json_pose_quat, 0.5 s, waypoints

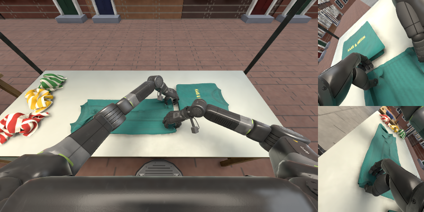R 345 -80 830, 0 0 -100, 9 100 0, 38, tips 15 20 124, 21 74 125, 4 74 125, -12 74 122, -28 75 109. L 524 -84 829, 0 0 -100, -9 100 0, 38, tips 15 -20 124, 21 -73 125, 4 -73 125, -12 -74 122, -28 -76 109. Base. Head 0 54. Camera 70 -2 1433, 58 0 -81, 0 -100 0
{"right": {"position": [0.345, -0.080, 0.830], "rotation": [0.000, 0.047, 0.999, 0.000], "gripper": 0.038, "thumb": [0.015, 0.020, 0.124], "index": [0.021, 0.074, 0.125], "middle": [0.004, 0.074, 0.125], "ring": [-0.012, 0.074, 0.122], "little": [-0.028, 0.075, 0.109]}, "left": {"position": [0.524, -0.084, 0.829], "rotation": [0.001, -0.044, 0.999, 0.001], "gripper": 0.038, "thumb": [0.015, -0.020, 0.124], "index": [0.021, -0.073, 0.125], "middle": [0.004, -0.073, 0.125], "ring": [-0.012, -0.074, 0.122], "little": [-0.028, -0.076, 0.109]}, "base": [0.000, 0.000, 0.000], "head": [0.001, 0.942]}

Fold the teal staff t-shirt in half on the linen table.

{"right": {"position": [0.339, -0.077, 0.873], "rotation": [0.003, 0.237, 0.972, 0.007], "gripper": 0.042, "thumb": [0.015, 0.018, 0.124], "index": [0.021, 0.076, 0.125], "middle": [0.004, 0.076, 0.125], "ring": [-0.012, 0.076, 0.122], "little": [-0.028, 0.078, 0.109]}, "left": {"position": [0.536, -0.078, 0.872], "rotation": [-0.003, -0.237, 0.972, 0.004], "gripper": 0.042, "thumb": [0.015, -0.018, 0.124], "index": [0.021, -0.075, 0.125], "middle": [0.004, -0.075, 0.125], "ring": [-0.012, -0.076, 0.122], "little": [-0.028, -0.078, 0.109]}, "head": [-0.001, 0.941]}
